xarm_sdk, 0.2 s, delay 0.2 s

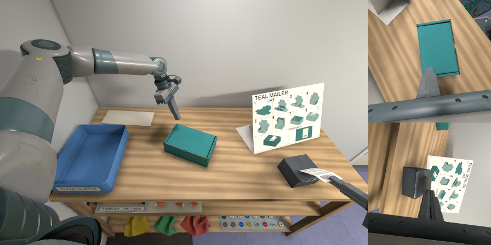R 602 -338 150, 75 51 -42, 35 23 91, 0. L 667 312 162, 0 -34 -94, -100 0 0, 0. Base. Head 24 44. Camera 130 47 713, 66 28 -70, 40 -92 1
right.set_servo_cartesian([601.6, -337.6, 150.1, 114.6, -0.1, 124.2])
right.set_gripper_position(1)
left.set_servo_cartesian([666.8, 311.7, 162.1, -179.9, -20.0, -89.8])
left.set_gripper_position(0)
base.move(0.0, 0.0, 0.0)
head.move(23.6, 44.2)

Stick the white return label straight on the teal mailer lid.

right.set_servo_cartesian([593.3, -343.0, 175.1, 112.2, -0.1, 124.2])
left.set_servo_cartesian([667.1, 311.8, 162.0, -179.9, -20.0, -89.8])
base.move(0.1, 0.0, 0.0)
head.move(23.7, 44.1)
